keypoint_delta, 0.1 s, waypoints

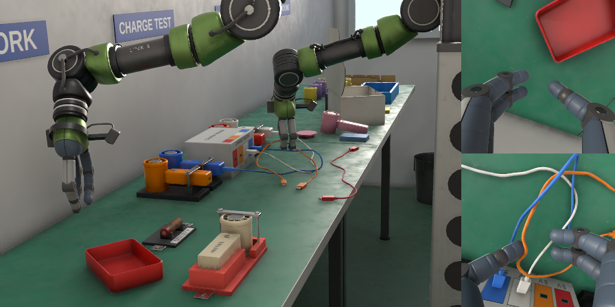R 129 406 1645, 1 100 0, 8 0 -100, 27, tips 0 -23 130, 12 22 131, -12 22 131. L -291 346 1086, 1 100 0, -1 0 -100, 24, tips 0 21 146, 12 -20 146, -12 -21 147. Base. Camera 1263, -1 24 97, 100 5 0

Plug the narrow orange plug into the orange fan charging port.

R500496508501500496500500505t500500500i500499500m500499500 L500500500499501503499501494t500499500i500500501m500500500 B500500500
